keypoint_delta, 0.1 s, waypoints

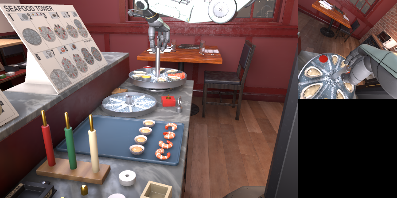R 44 196 1224, 0 100 1, 63 -1 78, 36, tips 20 29 149, 31 84 150, 8 84 150, -13 49 79. Base. Camera 404, 0 36 93, 100 0 0

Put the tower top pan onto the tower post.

R499449501505500496496500502t500500500i500500500m500500499r500500500 B500500500
